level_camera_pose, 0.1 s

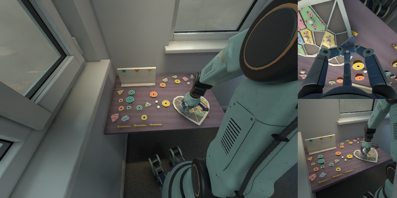R 248 562 348, -1 100 1, -100 -1 -7, 7, tips 0 -11 146, 10 5 146, -11 6 146. Base. Camera 632, 0 79 61, 100 0 0
R562640337499600501400499493007t500500500i500500500m500500500 B500500500

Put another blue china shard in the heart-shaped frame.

R572642332500600500404500471000t500505498i491496496m508496496
